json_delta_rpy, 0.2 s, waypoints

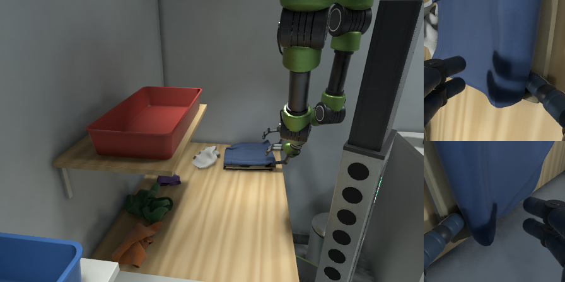R 448 -398 76, 69 34 -64, 54 35 77, 57, tips 0 -39 146, 12 36 147, -12 36 147. L 333 -221 77, 78 11 -62, -55 -35 -75, 57, tips 0 38 146, 12 -35 147, -12 -36 146. Base. Camera -228 1027 806, 55 -71 -43, -79 -61 0

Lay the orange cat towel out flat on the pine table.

{"right": {"position": {"x": -14.3, "y": -7.5, "z": 5.0}, "grip": 0.44, "thumb": {"thumb_x": 0.0, "thumb_y": 1.7, "thumb_z": 0.1}, "index": {"index_x": 0.0, "index_y": -0.2, "index_z": 0.0}, "middle": {"middle_x": 0.0, "middle_y": 1.1, "middle_z": -0.1}}, "left": {"position": {"x": -15.9, "y": -4.4, "z": 4.3}, "rotation": {"roll": -2.8, "pitch": -0.4, "yaw": -2.5}, "grip": 0.44, "thumb": {"thumb_x": 0.0, "thumb_y": -0.2, "thumb_z": 0.0}, "index": {"index_x": 0.0, "index_y": -0.1, "index_z": 0.1}, "middle": {"middle_x": 0.0, "middle_y": -0.3, "middle_z": -0.1}}, "base": {"forward": -0.1, "left": 0.0, "turn_left": 0.0}}
